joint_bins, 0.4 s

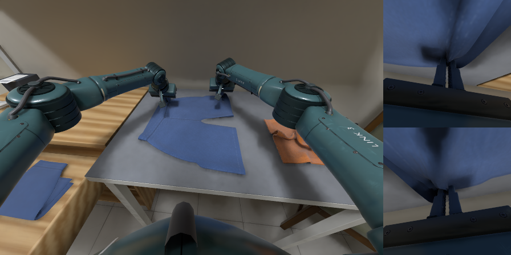R joints 89 9 -91 31 -108 60 -144, 759 -184 192, 55 -9 -83, 15 99 -1, 8. L joints 93 11 -99 50 79 -56 35, 719 83 191, 55 -8 -83, 16 99 1, 6. Torso joints 230. Base. Head -3 41. Camera 113 -4 538, 75 -4 -66, -5 -100 0

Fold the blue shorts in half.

141 135 129 144 130 142 133 11 139 130 126 133 136 121 128 2 127 128 128 128 128 128
